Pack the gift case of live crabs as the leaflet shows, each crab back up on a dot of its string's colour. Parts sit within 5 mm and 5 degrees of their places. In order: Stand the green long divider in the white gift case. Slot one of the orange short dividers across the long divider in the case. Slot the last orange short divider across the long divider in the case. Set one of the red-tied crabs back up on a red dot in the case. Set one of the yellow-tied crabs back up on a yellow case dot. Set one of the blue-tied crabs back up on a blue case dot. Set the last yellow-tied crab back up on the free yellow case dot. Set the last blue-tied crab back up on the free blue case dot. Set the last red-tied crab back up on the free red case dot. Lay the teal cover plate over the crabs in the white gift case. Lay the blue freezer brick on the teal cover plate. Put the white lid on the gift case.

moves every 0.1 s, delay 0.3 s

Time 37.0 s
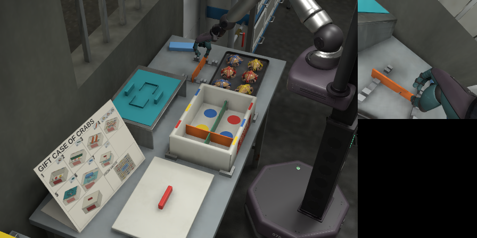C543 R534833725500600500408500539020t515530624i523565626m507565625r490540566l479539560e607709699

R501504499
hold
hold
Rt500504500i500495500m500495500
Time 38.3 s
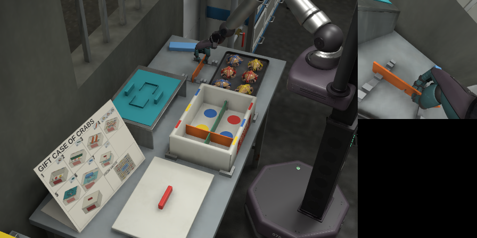C543 R534841725500600500408500539005t515536624i524555626m507556625r490540566l479539560e605715701

Rt501512495i498494497m499496497r500500497l501500497
Rt502516493i498494497m500494496
R502496499t502515494i498495497m500495497r500500497
R501489500i499495497m500496498r500500497l501500497
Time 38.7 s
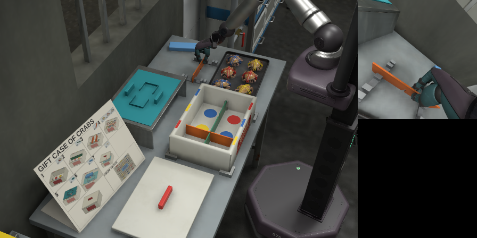C543 R534841725500600500408500539001t515536625i524551626m506553626r490540566l479539560e605715701

R501477500i499495497
R501465499500498500500i499495497r500500497
R502455493500493500500m499497499r500501497l500500498
R503448484499487500500
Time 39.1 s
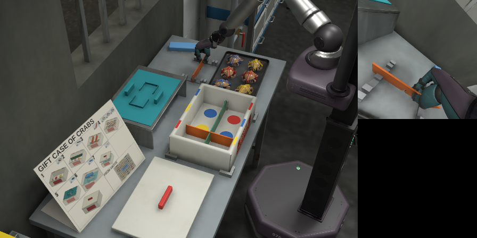C543 R534840725500600500408500539000t515537624i523551626m507551624r490540562l479539557e605714700

R504448472499482500500t502514495i499497498m499495498r500501497l500500498
R504452460500478500500
R505460450500476500500
R505467443500475500500t503515495i499497498r500501499l500501499
